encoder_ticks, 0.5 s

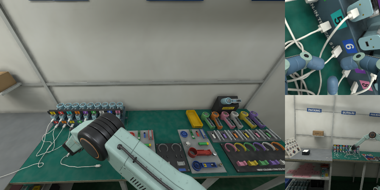R joints -33 56 77 88 -45 6, 663 257 58, 76 -30 -58, -3 -90 43, 29, tips 0 -22 133, 19 11 133, -19 11 133. Torso joints 266. Base. Camera 50 169 731, 71 -38 -59, -47 -88 0
1672,2688,2924,3048,1535,2117,29,0,-22,133,19,11,133,-19,11,133,266,0,0,2048

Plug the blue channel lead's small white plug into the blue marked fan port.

1715,2543,3127,2773,1866,2052,29,0,-22,133,20,11,133,-19,11,132,266,0,0,2048
